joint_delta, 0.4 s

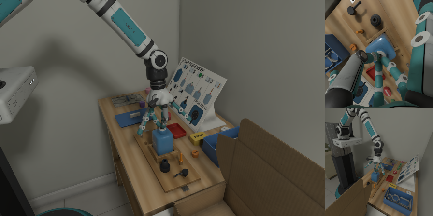R joints -1 45 95 -17 39 -86, 634 -32 165, 3 -18 -98, -18 97 -18, 8, tips 0 -11 147, 104 -34 137, 8 9 148, -7 10 147, -104 -34 137. Torso joints 815. Camera 473 -716 633, 20 85 -49, 97 -24 -2

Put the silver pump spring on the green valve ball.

R500501500500499500512t500494500i505498495m504506499r497505500l496498497
